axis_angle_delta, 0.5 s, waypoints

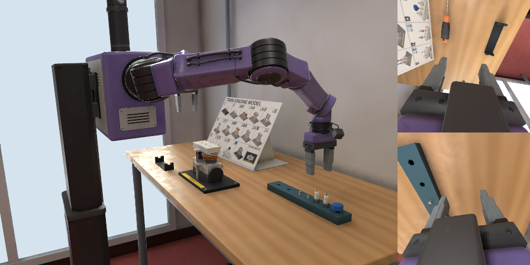R 583 -324 83, 0 0 -100, 100 -2 0, 64. L 385 257 241, 0 0 -100, -100 2 0, 66. Base. Camera -201 -1069 416, 43 88 -19, 90 -44 -4

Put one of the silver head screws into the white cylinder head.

right position: 0.0 0.0 0.0; rotation: 0.04 -0.71 -0.70 0.1
left position: 0.0 0.0 0.0
base: -6.6 0.0 0.0
